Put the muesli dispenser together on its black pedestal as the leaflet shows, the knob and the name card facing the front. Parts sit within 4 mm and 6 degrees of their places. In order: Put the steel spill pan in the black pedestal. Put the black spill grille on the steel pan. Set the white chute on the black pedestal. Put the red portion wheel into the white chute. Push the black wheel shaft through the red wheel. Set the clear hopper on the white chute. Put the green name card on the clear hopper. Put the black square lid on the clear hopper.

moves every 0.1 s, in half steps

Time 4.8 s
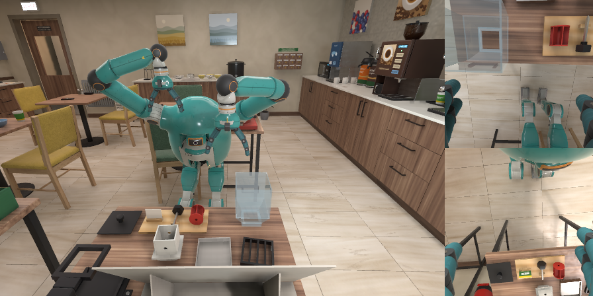C525 R433562494500600500600500494126t500425646i512574647m488574647e363529497 L502587430500600500400500507126t500575645i512426647m488426647e557541479

hold
R500496500e503502492 L500496500
R500484502e507504480 L500482500e503506492
R500472502e510496473 L500468502498500500500e505504488
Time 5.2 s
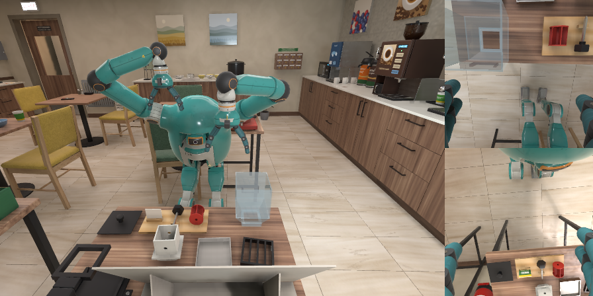C525 R433559495500600500600500494126t500425646i512574647m488574647e363529495 L502584430500600500400500507126t500575645i512426647m488426647e557541479

R500460502498500500500e512484475 L500458502e503490490
R500448502e515474481 L500446502e498478494
R500444504e515468489 L500440502e494472496
R500452502e512466495 L500448500498500500500e494468500
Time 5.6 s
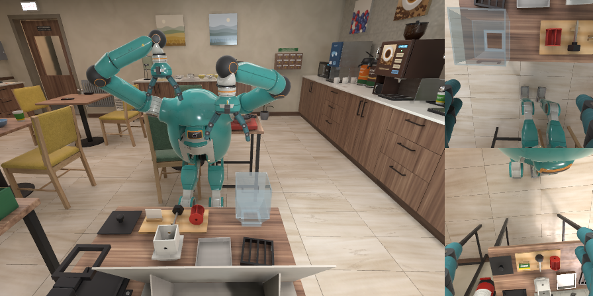C525 R433547495501600498600499494126t500425646i512574647m488574647e366524491 L502572431500600499400500507126t500575645i512426647m488426647e557537477

R500454502498500502500e508466499 L500454502e494466502
R500458502e506466502 L500458502e494466504
R500462502e502466504 L500460502e494466504
R500458502e501464508 L500456500e492462507
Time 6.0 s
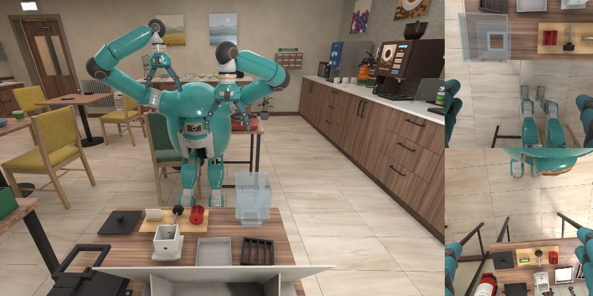C525 R433538496500600497600500494126t500425646i512574647m488574647e368516491 L502562431499600498400500507126t500575645i512426647m488426647e556529478

R500458502e501462512 L500456500e491460511
R500462500e501466512 L500462502e491462511
R500462498e501468514 L500462500e487464513
R500466498e499468520 L500468498e483464515
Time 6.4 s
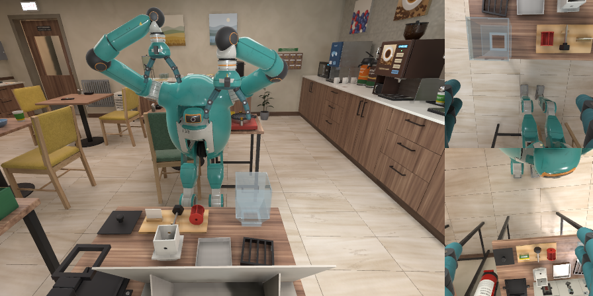C525 R433529496500600497600500494126t500425646i512574647m488574647e368508494 L502552431499600498400499507126t500575645i512426647m488426647e553520481

R500480494502500500500e494472526 L500486496502500500500e481472515
R499494490504500500500e495488516 L500504494504500500500e484494505
R499504490 L500512494e492510495
hold
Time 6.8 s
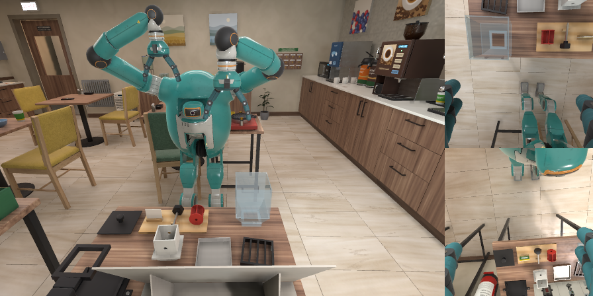C525 R433528494500600500600500494126t500425646i512574647m488574647e368505498 L502554430500600501400500507126t500575645i512426647m488426647e550519482

hold
hold
hold
B503501500
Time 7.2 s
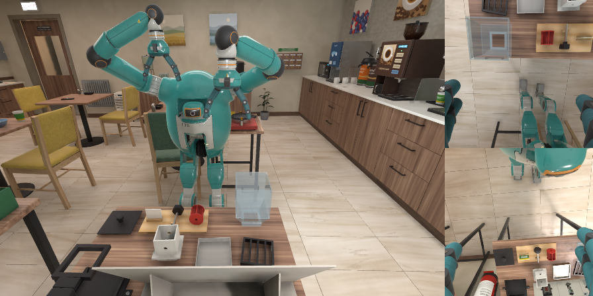C525 R433527494500600499600500494126t500425646i512574647m488574647e368505497 L502553430500600500400500507126t500575645i512426647m488426647e550519482

B511504501
B522508502
B534512503
B544516504
